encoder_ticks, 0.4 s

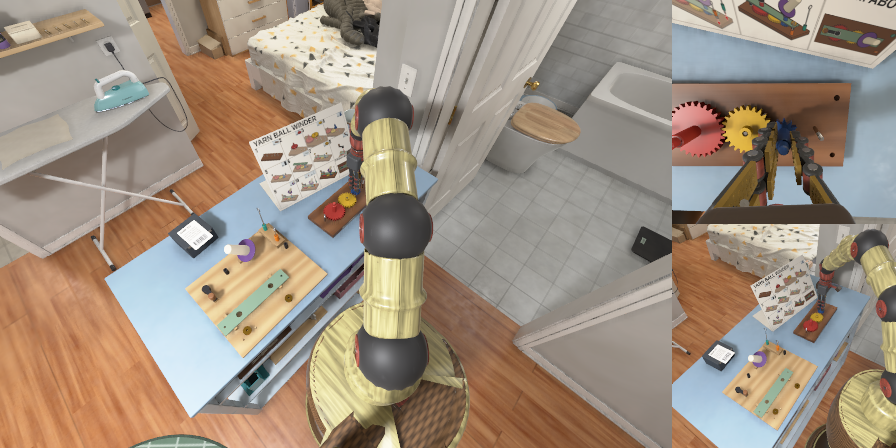R joints 42 43 24 68 0 45 -50, 548 -467 81, 0 1 -100, 12 -99 -1, 15. Torso joints 347. Base. Camera 31 137 967, 41 -38 -83, -68 -73 0
2528,2538,2325,2824,2052,2556,1484,15,347,0,0,2048

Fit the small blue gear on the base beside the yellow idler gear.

2528,2547,2328,2820,2049,2546,1487,9,347,0,0,2048
